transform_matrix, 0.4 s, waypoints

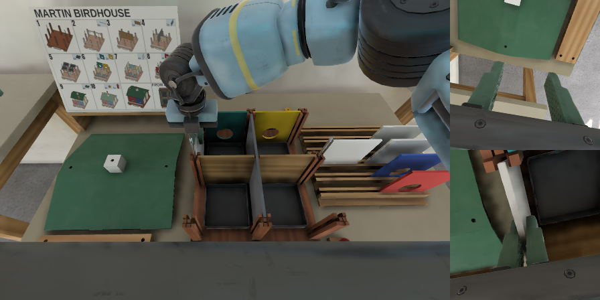R 496 73 906, 0 0 -100, 1 -100 0, 5. L 424 410 1103, -1 1 -100, -100 -2 1, 50. Base. Head 0 56. Camera 178 0 1317, 57 0 -82, 0 -100 0
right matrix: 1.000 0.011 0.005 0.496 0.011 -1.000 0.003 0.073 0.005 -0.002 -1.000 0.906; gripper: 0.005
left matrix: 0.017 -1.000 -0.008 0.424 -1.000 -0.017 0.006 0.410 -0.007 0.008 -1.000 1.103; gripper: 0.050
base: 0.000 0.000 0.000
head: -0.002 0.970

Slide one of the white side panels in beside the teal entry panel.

right matrix: 1.000 0.011 0.005 0.495 0.011 -1.000 0.003 0.075 0.005 -0.002 -1.000 0.906; gripper: 0.030
left matrix: 0.017 -1.000 -0.008 0.423 -1.000 -0.017 0.006 0.410 -0.007 0.008 -1.000 1.104
